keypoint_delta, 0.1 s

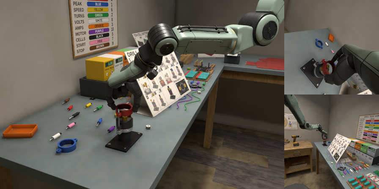R -56 313 753, 5 97 24, -98 -1 21, 34, tips 19 20 148, 20 91 150, 8 54 76, -13 51 67. Base. Camera 443, 0 34 94, 100 -1 0

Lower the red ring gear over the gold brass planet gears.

R500514500485500503515500496t500509499i501493499m500500500r500499500 B500500500
